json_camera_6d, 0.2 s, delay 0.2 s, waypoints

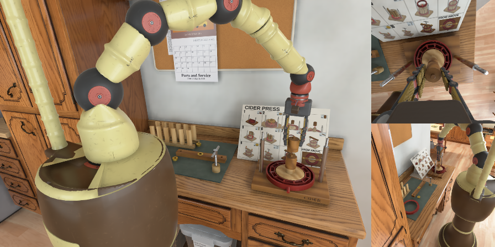R 455 71 959, 7 92 39, 86 14 -48, 42. Base. Camera 699, -9 -92 -39
{"arm": {"position": [0.455, 0.071, 0.959], "rotation": [0.497, -0.374, 0.783, 0.865, 0.136, -0.483], "gripper": 0.042}, "base": [0.000, 0.000, 0.000]}

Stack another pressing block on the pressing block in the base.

{"arm": {"position": [0.455, 0.080, 0.963], "rotation": [0.497, -0.378, 0.781, 0.864, 0.134, -0.485], "gripper": 0.032}, "base": [0.000, 0.001, 0.000]}
